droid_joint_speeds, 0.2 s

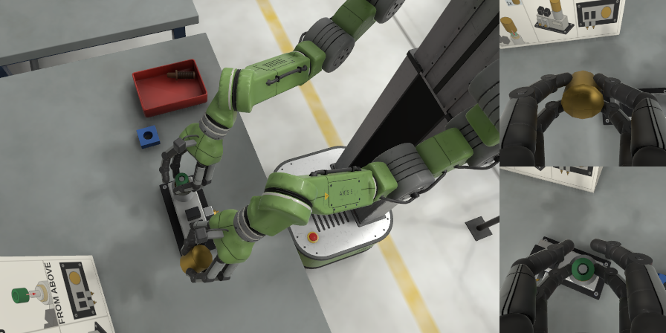R joints -24 -9 66 56 25 -88 116, 622 44 145, 59 26 -77, 41 -91 0, 19, tips 18 -18 146, 18 17 147, -18 19 147, -18 -19 147. L joints 4 -16 75 63 32 -100 114, 632 229 187, 62 2 -79, -4 -100 -6, 24, tips 19 20 145, 18 -20 145, -18 -21 145, -18 21 146. Torso joints 739. Base. Camera 652 389 966, -21 -37 -91, -94 33 9

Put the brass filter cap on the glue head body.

[0.00, 0.00, 0.00, 0.00, 0.00, -0.01, 0.00, 0.72, 0.000, -0.046, -0.001, 0.000, 0.046, -0.001, 0.000, 0.052, 0.002, 0.000, -0.052, 0.004, 0.00, 0.00, 0.00, 0.00, 0.00, 0.00, 0.00, 0.93, 0.000, 0.000, 0.000, 0.000, 0.000, 0.000, 0.000, 0.000, 0.000, 0.005, 0.000, 0.000, 0.000, 0.000, 0.000, 0.00]
